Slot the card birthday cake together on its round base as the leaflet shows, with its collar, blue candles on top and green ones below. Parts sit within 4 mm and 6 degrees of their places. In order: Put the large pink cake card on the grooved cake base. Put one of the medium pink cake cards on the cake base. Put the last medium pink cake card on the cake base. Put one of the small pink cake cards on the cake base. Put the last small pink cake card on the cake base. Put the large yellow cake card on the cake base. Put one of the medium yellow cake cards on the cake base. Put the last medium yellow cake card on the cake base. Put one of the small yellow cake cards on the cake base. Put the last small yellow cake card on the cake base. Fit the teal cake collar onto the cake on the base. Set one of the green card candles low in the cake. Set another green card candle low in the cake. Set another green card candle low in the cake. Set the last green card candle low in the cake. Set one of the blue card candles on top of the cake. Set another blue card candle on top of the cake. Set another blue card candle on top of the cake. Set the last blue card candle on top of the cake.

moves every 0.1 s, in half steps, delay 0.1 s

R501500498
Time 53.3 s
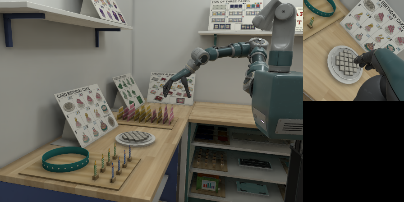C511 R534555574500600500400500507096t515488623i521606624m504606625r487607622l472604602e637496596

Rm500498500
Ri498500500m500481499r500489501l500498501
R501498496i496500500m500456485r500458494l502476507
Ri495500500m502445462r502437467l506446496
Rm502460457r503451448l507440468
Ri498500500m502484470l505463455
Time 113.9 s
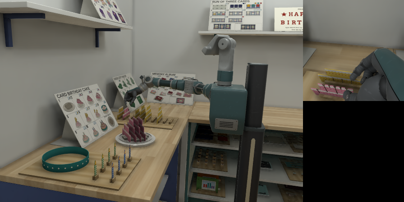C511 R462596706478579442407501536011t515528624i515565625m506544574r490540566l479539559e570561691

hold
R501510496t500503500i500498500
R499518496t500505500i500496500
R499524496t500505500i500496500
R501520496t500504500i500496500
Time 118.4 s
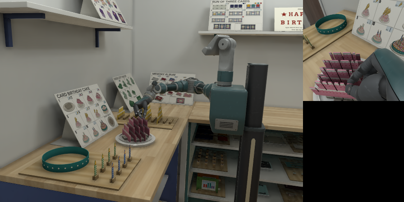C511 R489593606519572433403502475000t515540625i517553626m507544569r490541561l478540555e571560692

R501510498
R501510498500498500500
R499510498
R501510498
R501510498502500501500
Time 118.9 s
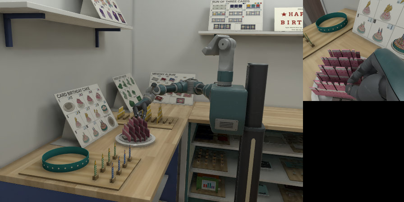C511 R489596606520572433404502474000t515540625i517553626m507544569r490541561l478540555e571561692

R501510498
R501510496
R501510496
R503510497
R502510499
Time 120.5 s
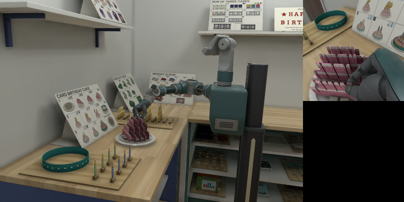C511 R489598606520572434404502474000t516540625i517553626m507544569r490541561l478540555e571562692

R503478497
R501482496
R501488498
hold
hold
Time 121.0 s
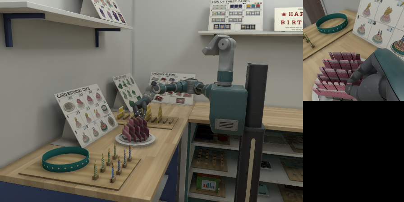C511 R489594606520572434404502474000t516540625i517553626m507544569r490541561l478540555e571561691

hold
R502502499t499504498r500500499
R502504499498500499500
R502506499496500501500
R502510501494500500500
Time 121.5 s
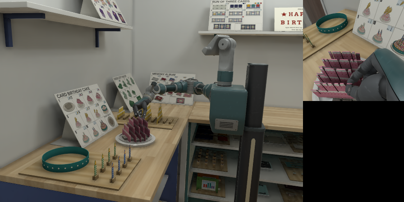C511 R489594606520572433404502474000t515540624i517553626m507544568r490541561l478540555e571561692

R502510501494500500500
R502510501
R502510499496500499500
R501512498498500499500
R501512496
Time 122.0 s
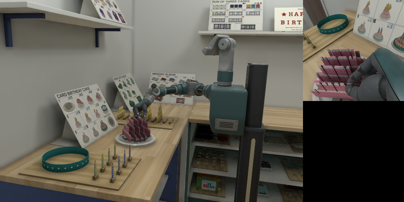C511 R489597606520568430404501473000t515540624i517553626m507544568r490541561l478540555e572564692

R501510496
R503510497
R502510499
R502510499
R501510498
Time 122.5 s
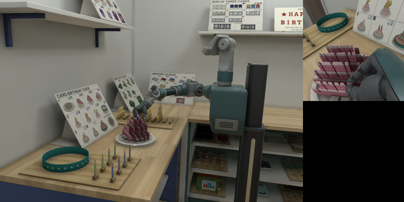C511 R489600606520568430404501473000t515540624i517553626m507544568r490541561l478540555e572565692

R501498498
hold
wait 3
Rt501504499
hold
Rt500502500i500498500
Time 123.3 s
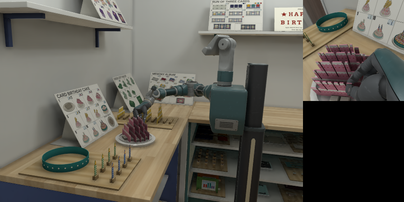C511 R489600606520568430404501473000t515539624i517553626m507544568r490541561l478540555e572565692

Rt499500500i500501500
Rt500499500i500501500
Rt500498500i500502500
Rt500497500i500502500
Rt500495500i499505500
Ri499506500m500500503r500500502l500500502
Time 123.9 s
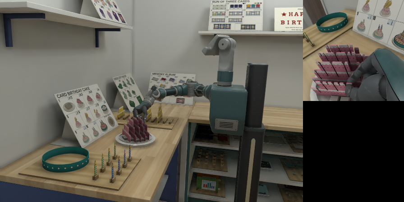C511 R489600606520568430404501473000t514537624i517556626m507544568r490541561l478540555e572565692

Rm500499503r500499503l501499503
Rt501499500m500499503r500499504
Rm500500502r500500502l501499502
R499494502m500500502r500500502
R497486510l500500501
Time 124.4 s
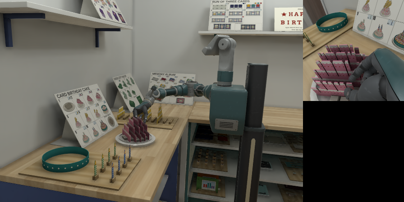C511 R489600606520568430404501473004t515534624i516561626m507543573r490540565l479539559e572565692

R495474517i500500499m500500501
R496464522
R497450516
R500442506
R501448498
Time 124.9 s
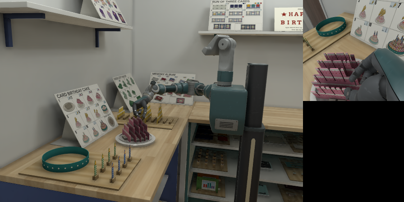C511 R488591611520568430404501474004t515533624i516561625m507543574r490540566l479539559e573563692

R501462496
R501480496
hold
R501498498
hold
Rt500497500i500502500
R503498505502502501500t500495500i499505500
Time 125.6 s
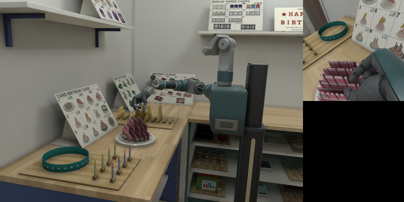C511 R488585611520568430404501473004t515533624i516561625m507543574r490540566l479539559e573561692

R504498516506504500500
R508498536514510502500
R511496553520514502500e539478510
R513496569525518501500e545474511
R512494577527520500500
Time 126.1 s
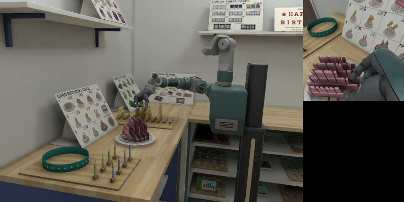C511 R489584620514576436402503481011t515529624i515565625m507543574r490540566l479539559e578558694

R513496581529520500500
R514496584530520503500
R514496584530520503500
R512496583531522501500
R513496581531522501500
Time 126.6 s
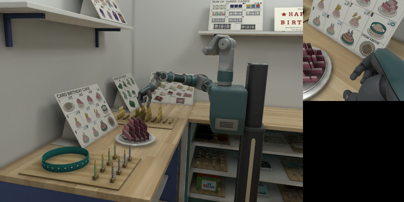C511 R492584643503590456400504501011t515529624i515565625m507543574r490540566l479539559e589555696

R513496581531522501500
R513496581530520503500
R510496583530520503500
R511498581531520501500
R511498581529522500500
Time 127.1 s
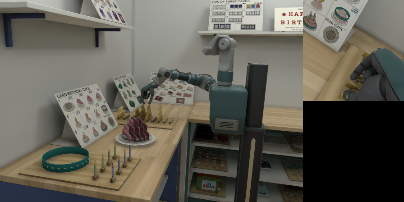C511 R495584666495598481402499520011t515529624i515565625m507543574r490540566l479539559e597555697

R510498576527520502500
R511500568525518501500
R509510545518512501500
R504518520510506501500
R501516504
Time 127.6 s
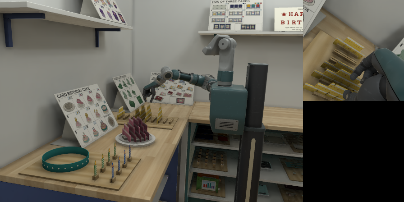C511 R497585683493600502406493534011t515529624i515565625m507543574r490540566l479539559e601555697

hold
hold
R503498497
Rt500502500
R501506496t500506500i500496500
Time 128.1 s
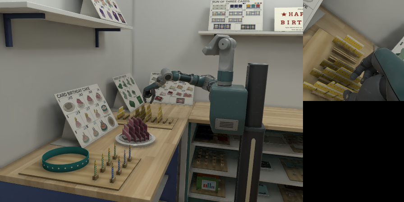C511 R497587684493600502406493534011t515529624i515565625m507543574r490540566l479539559e602556697

R501518496500502500500
R501526496t500505500
R501524498t500504500i501496500
R501518498t500504500
R502512499t500504500i501496500
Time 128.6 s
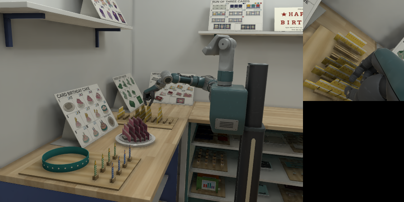C511 R497592683493600502407493535001t515536624i516560625m507543574r490540566l479539559e602557697

Rt500504500i500496500
Rt500504500i500496500
R501498496t500504500i500496500
Ri501496500
Rt500503499i500498499
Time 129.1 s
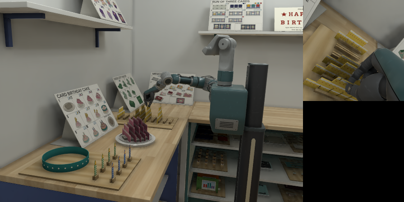C511 R497593683493600502407493535000t515541625i516556626m507543574r490540566l479539559e603557697

Rt500505498i500496498m500500498r500500498l500500498
R501488498t500506498i500495498m500500497r500500497
R501474498i501495499m500500497r500500497l501500497
R501448498502500501500m500500497r500501498l501501498e494484498
R501424496e488480498
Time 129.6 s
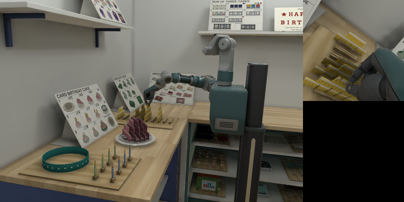C511 R497590684493600502407493535000t515542624i516555626m507543571r490540563l479539557e602557697

R501408496e482480499
R501404496m500500499r500500499l500500499e478478497
R499404489500492500500
R499410477500484500500
R498438460500474500500
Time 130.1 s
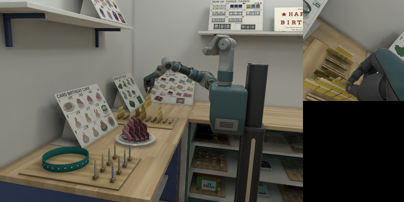C511 R497567682493600502405493532000t515542624i516555626m507544569r490541561l479540555e598551696

R495472448502466501500
R494492444502462501500
R495498442499460502500
R495498440499460502500
R493498441500460500500
